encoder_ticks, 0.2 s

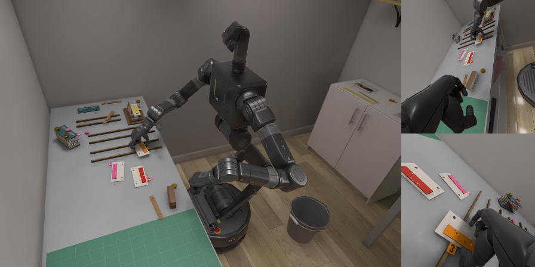R joints 29 28 -44 106 16 -77 42, 478 -127 837, 1 0 -100, 99 11 1, 34, tips 15 13 114, 15 80 114, 6 44 68, -9 41 60, -21 40 54. L joints -13 59 27 117 88 -82 -35, 329 381 965, -1 0 -100, -64 76 0, 13, tips 17 -27 106, 17 -67 108, 6 -43 74, -10 -40 66, -21 -39 60. Torso joints 336. Base. Camera 653 1018 1811, -34 -72 -61, -92 39 6
2382,2371,1546,3256,2231,1174,2523,34,15,13,114,15,80,114,6,44,68,-9,41,60,-21,40,54,1901,2717,2353,3384,3053,1110,1645,13,17,-27,106,17,-67,108,6,-43,74,-10,-40,66,-21,-39,60,336,0,0,2048

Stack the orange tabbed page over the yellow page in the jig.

2390,2371,1550,3264,2238,1159,2521,32,15,14,114,15,78,113,6,44,68,-10,41,60,-21,40,55,1901,2717,2353,3384,3054,1110,1645,13,17,-27,106,17,-67,108,6,-43,73,-10,-40,66,-21,-39,59,336,0,0,2048
